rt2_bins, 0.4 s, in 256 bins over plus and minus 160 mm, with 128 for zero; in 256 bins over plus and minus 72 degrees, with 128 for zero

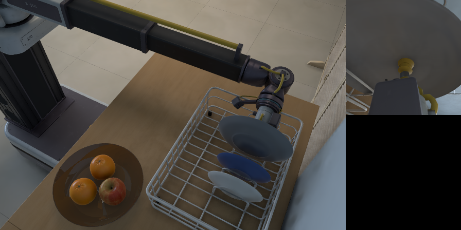R 1072 -137 171, 1 -97 -24, -18 -24 95, 0. Camera 1085 -587 809, -29 53 -80, 88 48 0

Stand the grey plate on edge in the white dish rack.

0 128 130 108 128 128 128 255
